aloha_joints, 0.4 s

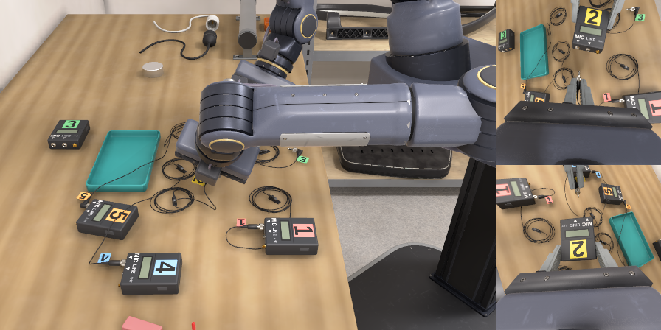R joints 5 38 -16 131 -23 -33 141, 459 -244 84, 66 14 -74, 53 -78 33, 64. L joints -4 96 71 36 123 -76 -110, 579 -165 95, -23 -56 -79, -61 72 -33, 7. Torso joints 564. Camera 943 402 586, -50 -64 -58, -79 61 0
[-0.068, 1.675, 1.236, 0.625, 2.150, -1.328, -1.911, 0.06, 0.093, 0.667, -0.285, 2.294, -0.397, -0.584, 2.467, 0.58, 0.564]

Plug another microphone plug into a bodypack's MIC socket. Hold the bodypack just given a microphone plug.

[-0.066, 1.672, 1.230, 0.680, 2.142, -1.312, -1.899, 0.00, 0.083, 0.678, -0.260, 2.263, -0.418, -0.554, 2.448, 0.49, 0.564]
